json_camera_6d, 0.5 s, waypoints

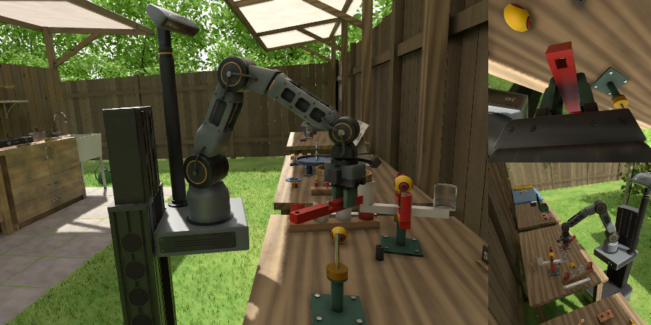R 269 103 873, 6 98 19, 52 13 -84, 26. Base. Camera 468, -5 -98 -19
{"arm": {"position": [0.269, 0.103, 0.873], "rotation": [0.851, -0.148, 0.504, 0.522, 0.132, -0.843], "gripper": 0.026}, "base": [0.000, 0.000, 0.000]}

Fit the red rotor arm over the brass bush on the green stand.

{"arm": {"position": [0.238, 0.076, 0.770], "rotation": [0.437, -0.198, 0.877, 0.898, 0.036, -0.439], "gripper": 0.000}, "base": [0.000, 0.000, 0.000]}
